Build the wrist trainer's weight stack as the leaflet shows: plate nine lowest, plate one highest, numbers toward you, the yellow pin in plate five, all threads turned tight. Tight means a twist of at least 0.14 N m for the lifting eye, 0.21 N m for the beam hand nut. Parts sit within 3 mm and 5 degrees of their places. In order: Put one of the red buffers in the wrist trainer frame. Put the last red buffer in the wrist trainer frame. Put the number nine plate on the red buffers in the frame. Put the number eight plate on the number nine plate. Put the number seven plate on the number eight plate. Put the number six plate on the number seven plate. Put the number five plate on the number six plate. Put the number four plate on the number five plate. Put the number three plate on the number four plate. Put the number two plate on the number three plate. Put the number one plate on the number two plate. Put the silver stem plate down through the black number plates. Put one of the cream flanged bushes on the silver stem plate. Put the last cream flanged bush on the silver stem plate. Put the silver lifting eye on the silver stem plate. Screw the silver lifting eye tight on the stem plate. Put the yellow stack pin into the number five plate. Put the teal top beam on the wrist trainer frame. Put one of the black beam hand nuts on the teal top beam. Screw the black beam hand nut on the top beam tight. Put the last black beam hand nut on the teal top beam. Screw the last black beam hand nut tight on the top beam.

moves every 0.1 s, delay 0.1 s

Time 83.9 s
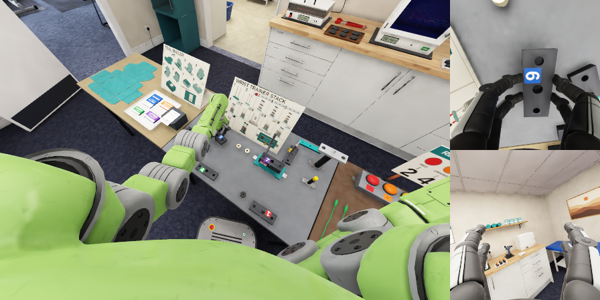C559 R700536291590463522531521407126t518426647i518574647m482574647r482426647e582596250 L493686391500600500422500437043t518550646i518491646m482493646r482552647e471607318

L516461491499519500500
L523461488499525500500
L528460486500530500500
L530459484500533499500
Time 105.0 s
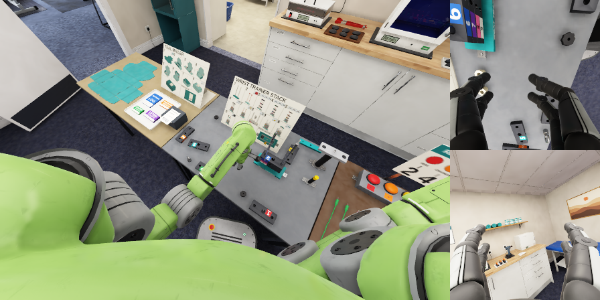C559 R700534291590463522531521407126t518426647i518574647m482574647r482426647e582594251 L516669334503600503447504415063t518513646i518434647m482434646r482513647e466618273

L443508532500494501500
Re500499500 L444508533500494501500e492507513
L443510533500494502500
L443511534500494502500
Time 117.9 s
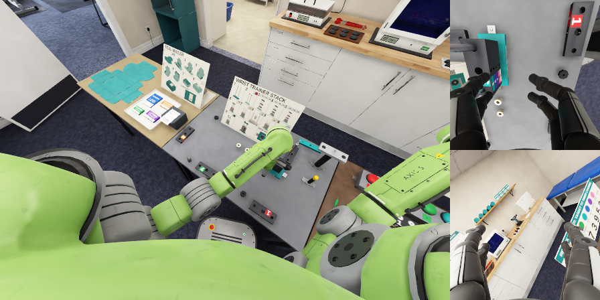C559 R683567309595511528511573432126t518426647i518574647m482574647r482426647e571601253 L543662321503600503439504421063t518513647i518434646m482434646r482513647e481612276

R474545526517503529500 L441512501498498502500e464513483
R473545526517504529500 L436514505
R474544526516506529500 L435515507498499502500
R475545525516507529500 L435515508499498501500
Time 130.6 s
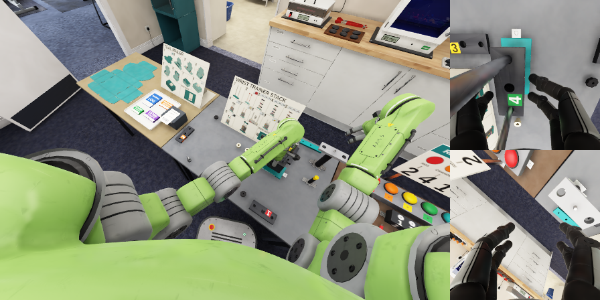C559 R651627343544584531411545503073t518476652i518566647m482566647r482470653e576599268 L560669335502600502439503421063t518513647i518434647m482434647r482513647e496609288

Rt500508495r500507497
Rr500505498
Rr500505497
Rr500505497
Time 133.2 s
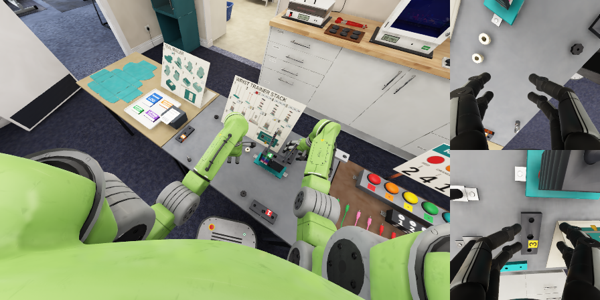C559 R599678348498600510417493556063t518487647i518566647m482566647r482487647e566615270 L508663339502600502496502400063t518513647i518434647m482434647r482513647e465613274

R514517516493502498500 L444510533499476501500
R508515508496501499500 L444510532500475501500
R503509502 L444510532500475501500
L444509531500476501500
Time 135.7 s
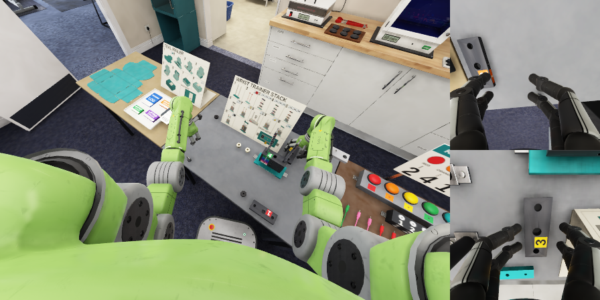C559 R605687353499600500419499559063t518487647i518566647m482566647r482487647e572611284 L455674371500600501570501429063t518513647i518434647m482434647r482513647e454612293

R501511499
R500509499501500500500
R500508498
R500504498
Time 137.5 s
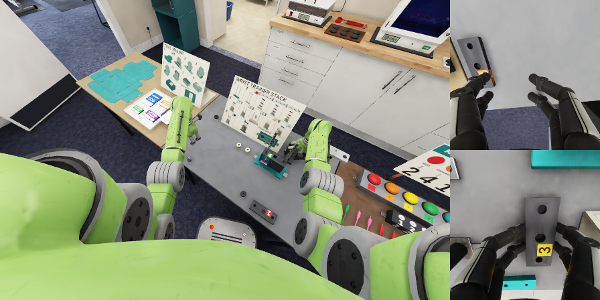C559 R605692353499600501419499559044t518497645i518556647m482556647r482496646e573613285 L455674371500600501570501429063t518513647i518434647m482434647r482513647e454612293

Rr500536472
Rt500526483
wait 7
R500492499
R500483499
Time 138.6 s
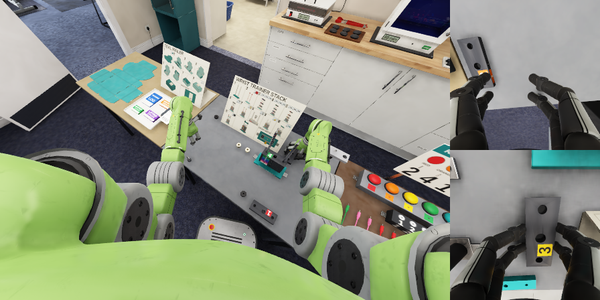C559 R605692353499600501419499559043t518497645i518556647m482556647r482496645e573613285 L455674371500600501570501429063t518513647i518434647m482434647r482513647e454612293

R500470500
R498462499501499500500
R494456498501496502500 Le500503502
R490454496502492504500i500450492r500536473
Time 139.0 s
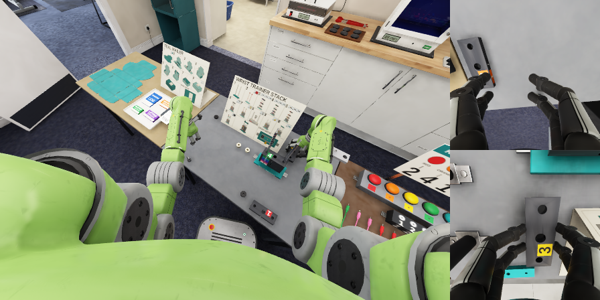C559 R605683353500600501419499559043t518497645i518556647m482556647r482496645e572611282 L455674371500600501570501429063t518513647i518434647m482434647r482513647e453612293

R486452494503487504500
R484453491504482504500
R488453491503479501500
R493454492503477498500
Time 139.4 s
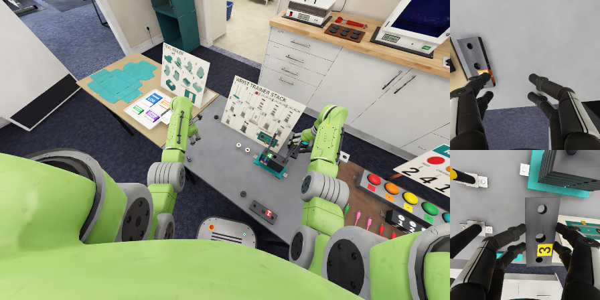C559 R599666351495600504410493544043t518497645i518556647m482556647r482496645e569606278 L455674371500600501570501429063t518513647i518434647m482434647r482513647e454613293

R494460496502478496500
R491467502501479495500
R484472511499479495500
R476474518499478495500
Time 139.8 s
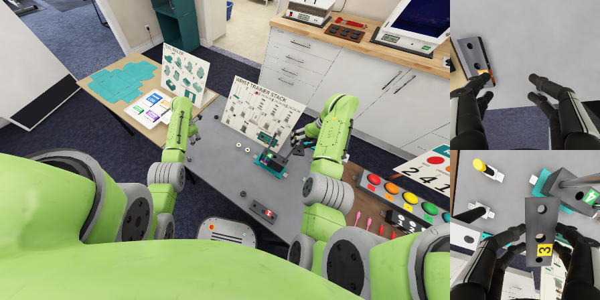C559 R597651350498600506401498514043t518497645i518556647m482556647r482496645e567601276 L455674371500600501570501429063t518513647i518434647m482434647r482513647e454613293

R467474526499475496500e489478523
R459474531499472497500e487474526 Le500502502
R456471532498469498500t500525484i500451492m500451492r500535474e486475530
R455469530498467499500e485479531
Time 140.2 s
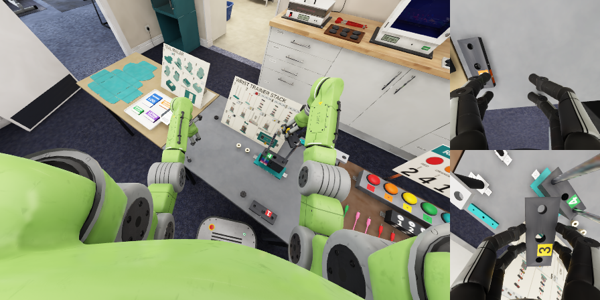C559 R585642360503600504402504479043t518497645i518556647m482556647r482496645e562593283 L455675371500600501570501429063t518513647i518434647m482434647r482513647e454614293

R456465528498467499500e485477532
R457464526498467500500e484475530
R457464525498467501500e484474531
R458464525498468502500e484473531
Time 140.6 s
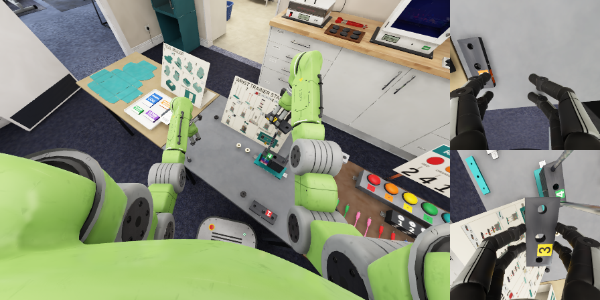C559 R567630372504600502423504436043t518497645i518556647m482556647r482496645e556583295 L455674371500600501570501429063t518513647i518434647m482434647r482513647e454614293

R460466523498469502500e484472529
R464468520499472502500e485473526
R470473516499477502500e487475520
R477477512500481502500e490479518
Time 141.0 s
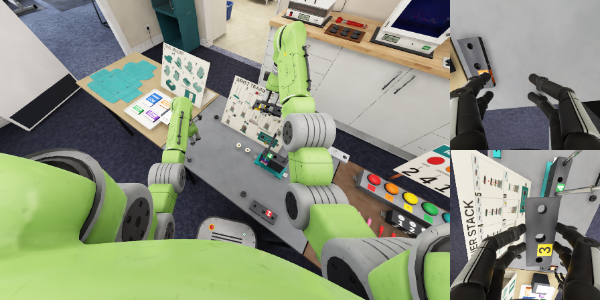C559 R550617383502600500458501409043t518497645i518556647m482556647r482496645e550572307 L455674371500600501570501429063t518513647i518434647m482434647r482513647e454614293

R484482507500486502500e493485513
R489487504500491501500
R495492501
hold
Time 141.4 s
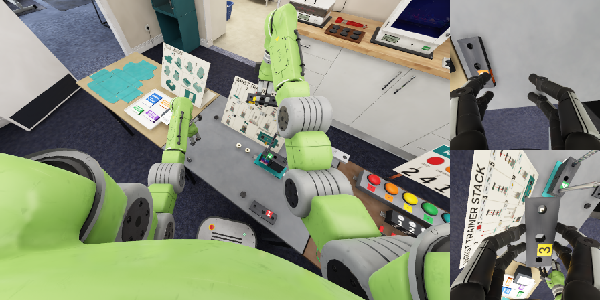C559 R543610387500600499478499402043t518497645i518556647m482556647r482496645e546566312 L455674371500600501570501429063t518513647i518434647m482434647r482513647e454614293

R501497497500500501500
R501497497
hold
Rr500535475
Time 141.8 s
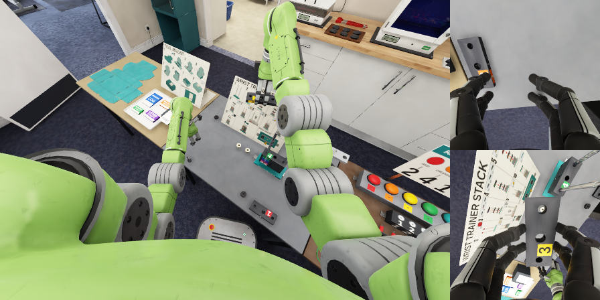C559 R542610388500600499479499402043t518497645i518556647m482556647r482496645e546565312 L455674371500600501570501429063t518513647i518434647m482434647r482513647e454614293

hold
R501497497
R502497496
hold
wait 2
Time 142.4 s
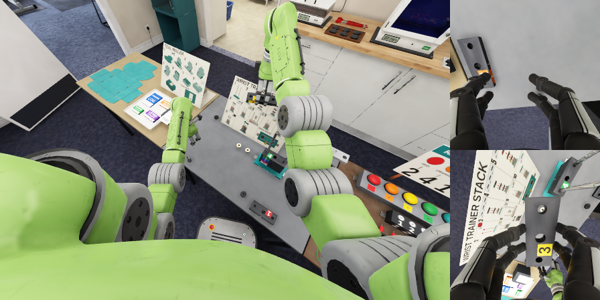C559 R542610387500600500479500402043t518497645i518556647m482556647r482496646e546566312 L455674371500600501570501429063t518513647i518434647m482434647r482513647e454614293

Rt500524485m500452492r500535476 B500500499
B497504492
B492511478
B486520461
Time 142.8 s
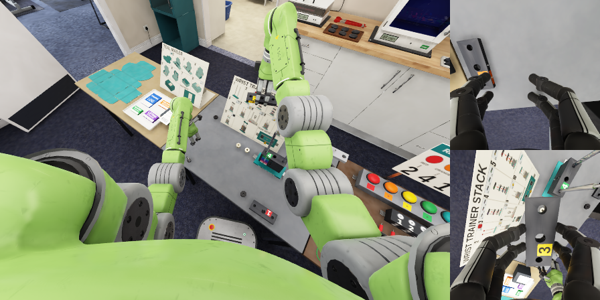C560 R542610387500600499479499402043t518496646i518556647m482555647r482496646e545565312 L455675371500600501570501429063t518513647i518434647m482434647r482513647e453614292

B481527447
B477533437
B475537429
B475539426
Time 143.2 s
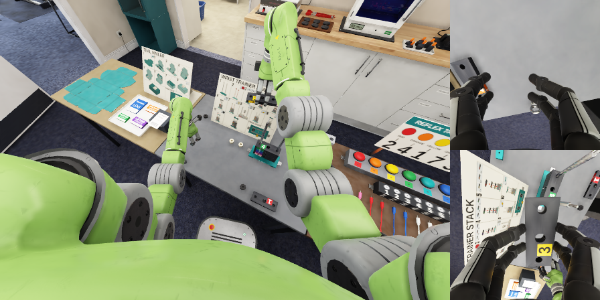C559 R542610387500600500479500402043t518496646i518556647m482555647r482496646e545566314 L455674371500600501570501429063t518513647i518434647m482434647r482513647e454614292

R499498499499500499500 B476537427
B477534432
B480530441
B484523454
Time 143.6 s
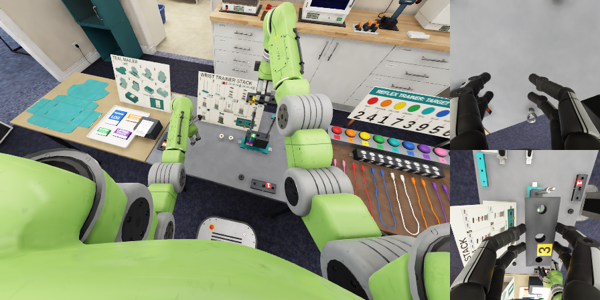C559 R543610388501600499479499402043t518496646i518556647m482555647r482496646e546565315 L455675371500600501570501429063t518513647i518434647m482434647r482513647e455614293

B489515469
B495507486
hold
hold
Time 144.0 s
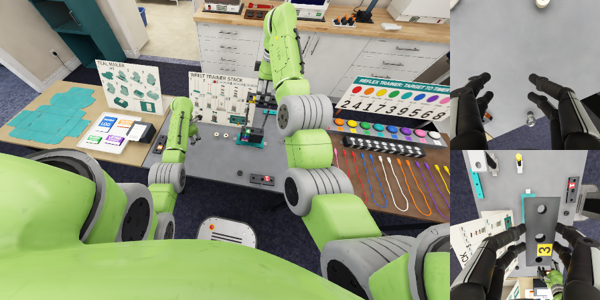C559 R543610388501600499479499402043t518496646i518556647m482555647r482496646e547565313 L456674372500600501570501429063t518513647i518434647m482434647r482513647e455614294

hold
hold
hold
hold
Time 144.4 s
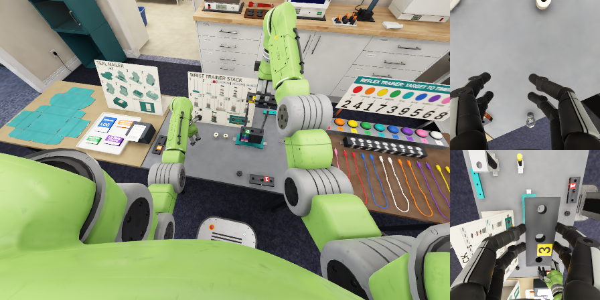C560 R542610387500600499479499402043t518496646i518556647m482555647r482496646e545565312 L455675371500600501570501429063t518513647i518434647m482434647r482513647e454614292

hold
hold
hold
R500502499
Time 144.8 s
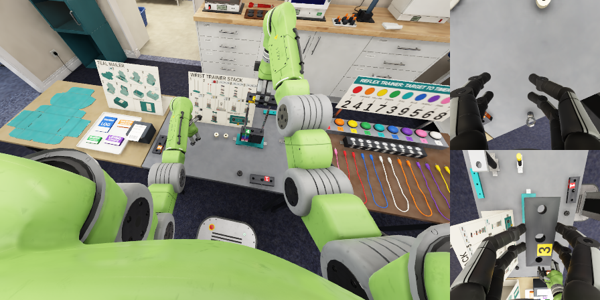C559 R542610387501600499479499402043t518496646i518556647m482555647r482496646e546565312 L455674371500600501570501429063t518513647i518434647m482434647r482513647e454614293

R499505499500499501500
R499508498
R500507498t500523486i500452492r500534476
R501504497
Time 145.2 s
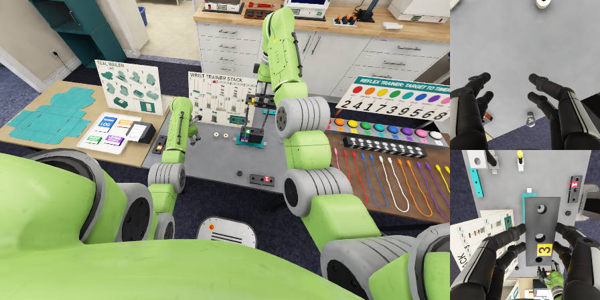C559 R542613388500600499480499402043t518496646i518556647m482555647r482496646e546567312 L455674371500600501570501429063t518513647i518434647m482434647r482513647e454614293

hold
hold
hold
R499502497
R498507496499500500500
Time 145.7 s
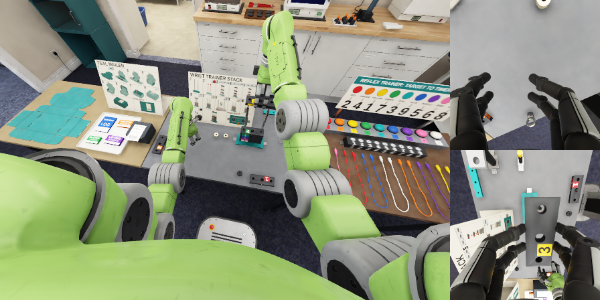C559 R542614388500600499480499402043t518496646i518555647m482555647r482496646e546569312 L455674371500600501570501429063t518513647i518434647m482434647r482513647e454614293

R499511496
R500510497
R501509498
R501507498
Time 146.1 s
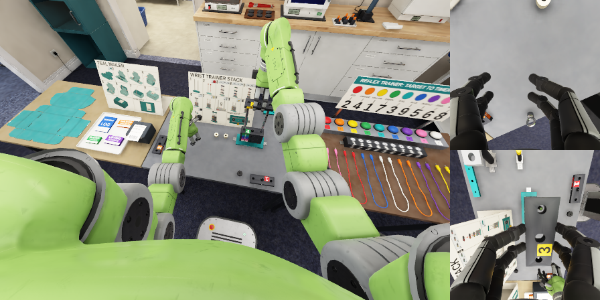C559 R541619388500600499480499402043t518496646i518555647m482555647r482496646e546572312 L455674371500600501570501429063t518513647i518434647m482434647r482513647e454614293

hold
hold
hold
hold
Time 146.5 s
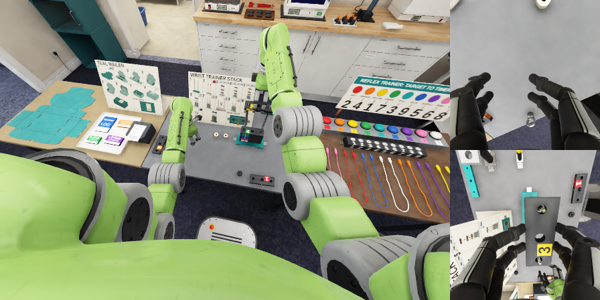C559 R541622388500600499480499402043t518496646i518555647m482555647r482496646e545574312 L455674371500600501570501429063t518513647i518434647m482434647r482513647e454614293

R500502497
R500506497499500501500
R500512497
R501515498
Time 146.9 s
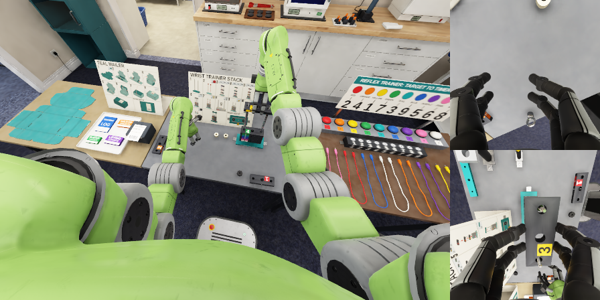C559 R541624388499600498480498402043t518496646i518555647m482555647r482496646e546575312 L455674371500600501570501429063t518513647i518434647m482434647r482513647e454614293

R500525497
R500532498
R500542497
R501546497
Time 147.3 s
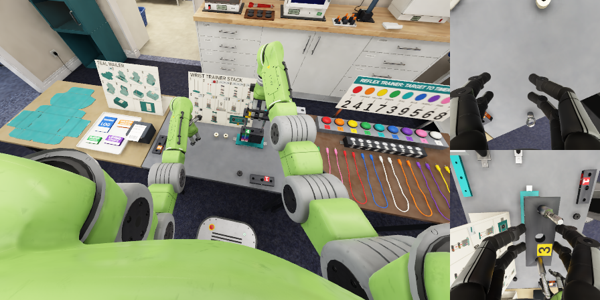C559 R541636388499600498480498402043t518496646i518555647m482555647r482496646e546581312 L455674371500600501570501429063t518513647i518434647m482434647r482513647e454614293

R501546497
R501541498
R500532498
R500523498t500523486i500454492m500454492
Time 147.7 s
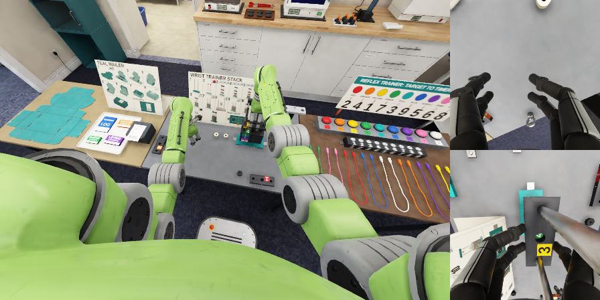C559 R541656387499600497480497402043t518496646i518555647m482555647r482496646e546591311 L455675371500600501570501429063t518513647i518434647m482434647r482513647e454614292

R500516498
R500512497
R500507498
R501504498
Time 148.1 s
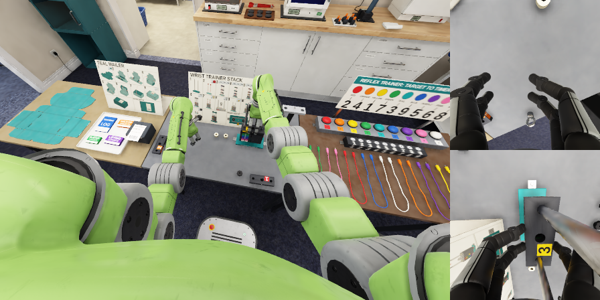C559 R541664388499600498480498402043t518496646i518555647m482555647r482496646e546593312 L455674371500600501570501429063t518513647i518434647m482434647r482513647e454614293

hold
R500498497
hold
hold
hold
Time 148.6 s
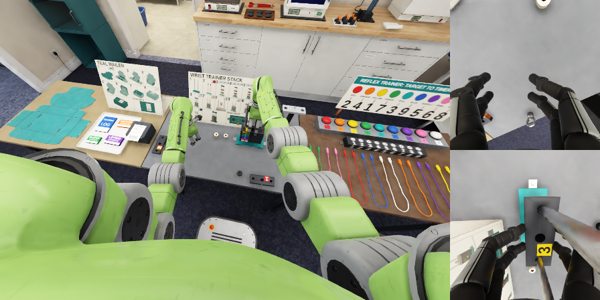C559 R541665388499600498480498402043t518496646i518555647m482555647r482496646e546593312 L455674371500600501570501429063t518513647i518434647m482434647r482513647e454614293

hold
R500496497
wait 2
Rt500491500i500507500m500507500r500493501
Rt500487500i500508500m500508500r500490502
R500496497t500487499i500510499m500510499r500490501
Rt500494500i500509499m500509499r500491501
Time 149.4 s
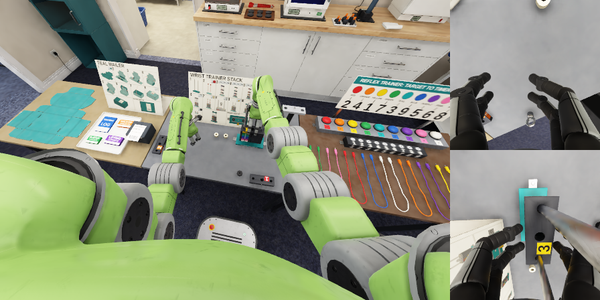C559 R541664388499600498480498402058t518487646i518560647m482560647r482489647e546593312 L455674371500600501570501429063t518513647i518434647m482434647r482513647e454614293

R501502497500500500500t500502501r500498500
Rt500504501i500502500m500502500r500501499
Ri500499501r500503499
hold
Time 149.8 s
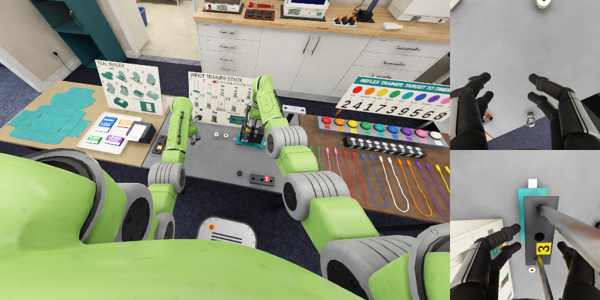C559 R541665388499600498480498402065t518486646i518567646m482567646r482486647e546593312 L455675371500600501570501429063t518513647i518434647m482434647r482513647e454614293

Rm500499500
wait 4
R501499498
hold
hold
R501489498 L493500499500497500500
R501477498 L484500500500494500500
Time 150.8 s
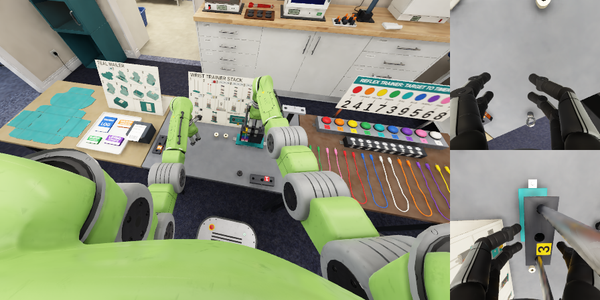C559 R541665388499600498480498402063t518487646i518566647m482566646r482487647e546593312 L455674371500600501570501429063t518513647i518434647m482434647r482513647e454614293

R500463498 L473501501500490500500
R500454497 L464502502500486500500
R500448498 L454503503500482501500
R501446498 L447503503500479501500
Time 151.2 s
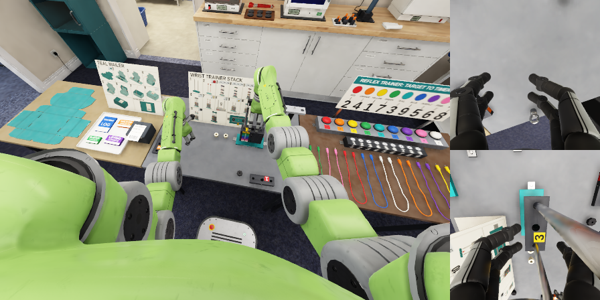C559 R541652388499600499480499402063t518487646i518566647m482566646r482487647e546591311 L445675372500600500579500439063t518513647i518434647m482434647r482513647e450614294

R501445498 L443504503501478501500
R501445498 L444505503501479501500
R500446498 L451506503500482501500
R501448498 L459507503500485501500
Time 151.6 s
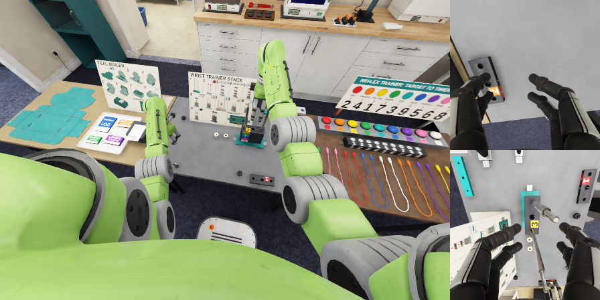C559 R541630388499600499480499402063t518487646i518566647m482566646r482487647e546581312 L423678374500600500594500465063t518513647i518434647m482434647r482513647e442612299

R501457496 L470510502501490501500
R501467493 L478512501501494501500
R499481486500499499500e499487492 L488515500501497501500
R498492479 L495514500501498501500
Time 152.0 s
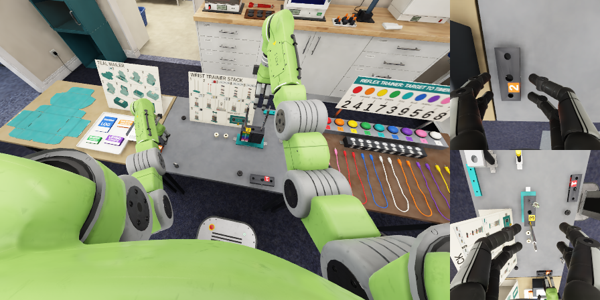C559 R541612387499600499480499402063t518487646i518566647m482566646r482487647e546568312 L409682375500600500598500480063t518513647i518434647m482434647r482513647e436611303

R497507469500499499500 L500509499
R496518460500499499500 L501502499
R498531453500499499500
R500541450500499499500
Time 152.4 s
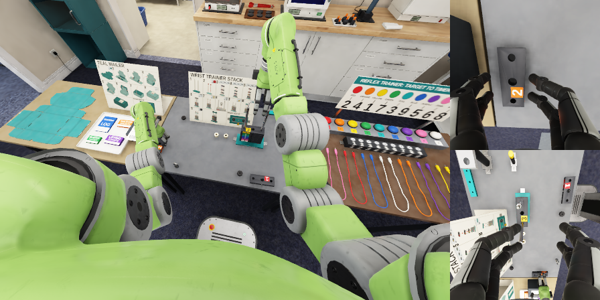C559 R540613376501600500481500402063t518487646i518566647m482566646r482487647e545574302 L407687376499600500598501482063t518513647i518434647m482434647r482513647e435612304

R505549452
R509553455
R513556458e507539459
R514557460498500501500e508537461 Le500499501
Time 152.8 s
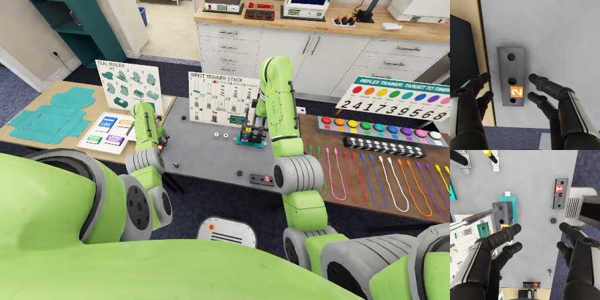C559 R541632358501600502482502402063t518487646i518566647m482566646r482487647e546592283 L407687376499600500598501482063t518513647i518434647m482434647r482513647e435612304

R514557461
R515556461
R515555461
R514554462 L500499499
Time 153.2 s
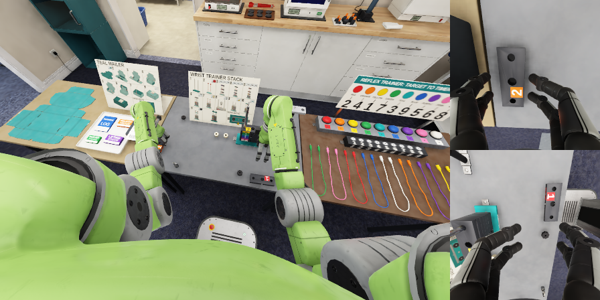C559 R547657340500600500482500402063t518487646i518566647m482566646r482487647e549611261 L407686376499600500598501482063t518513647i518434647m482434647r482513647e435611304

R513548466499499501500
R511541471
R508530478
R506521484
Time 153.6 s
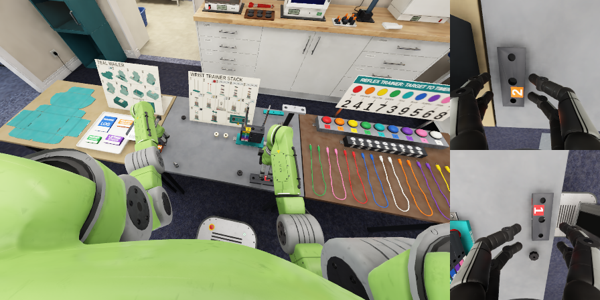C559 R551674328500600499483499401063t518487646i518566647m482566646r482487647e550618252 L407686376499600500598501482063t518513647i518434647m482434647r482513647e435611305

R504510492
hold
hold
hold
hold
